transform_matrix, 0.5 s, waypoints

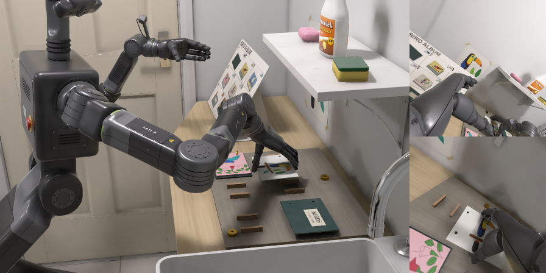R 544 -281 842, -3 12 -99, 94 -33 -7, 96, tips -1 4 125, 21 121 115, 4 121 117, -13 121 113, -28 117 92. L 483 99 1099, 17 -97 -18, -98 -15 -10, 96, tips 15 12 123, 21 -106 124, 4 -106 125, -13 -107 122, -28 -104 102. Base. Camera -217 -1505 1560, 38 83 -40, 90 -43 -3
right matrix: 0.336 0.942 -0.026 0.544 0.936 -0.330 0.123 -0.281 0.107 -0.066 -0.992 0.842; gripper: 0.096; thumb: -0.001 0.004 0.125; index: 0.021 0.121 0.115; middle: 0.004 0.121 0.117; ring: -0.013 0.121 0.113; little: -0.028 0.117 0.092
left matrix: -0.065 -0.984 0.167 0.483 -0.193 -0.152 -0.969 0.099 0.979 -0.095 -0.180 1.099; gripper: 0.096; thumb: 0.015 0.012 0.123; index: 0.021 -0.106 0.124; middle: 0.004 -0.106 0.125; ring: -0.013 -0.107 0.122; little: -0.028 -0.104 0.102
base: 0.000 0.000 0.000

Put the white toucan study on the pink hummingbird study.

right matrix: 0.337 0.941 -0.044 0.483 0.936 -0.329 0.124 -0.170 0.102 -0.083 -0.991 0.837; gripper: 0.087; thumb: 0.000 0.012 0.125; index: 0.021 0.118 0.117; ring: -0.013 0.120 0.114; little: -0.028 0.118 0.091
left matrix: -0.065 -0.984 0.167 0.483 -0.192 -0.152 -0.970 0.099 0.979 -0.095 -0.179 1.099
